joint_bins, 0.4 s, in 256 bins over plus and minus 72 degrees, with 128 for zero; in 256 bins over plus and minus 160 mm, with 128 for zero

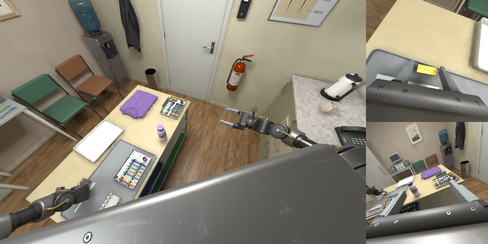R joints -10 57 -16 94 -14 31 -131, 478 -378 298, 69 71 -16, 70 -70 -15, 110. L joints 27 56 -93 81 -2 -59 -37, 366 562 42, 35 55 -76, 84 -54 0, 63. Torso joints 934. Base. Camera 119 -19 882, 54 -15 -83, -26 -96 0

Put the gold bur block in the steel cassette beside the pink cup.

128 128 128 128 128 128 128 255 128 127 128 126 129 129 128 146 128 128 128 128
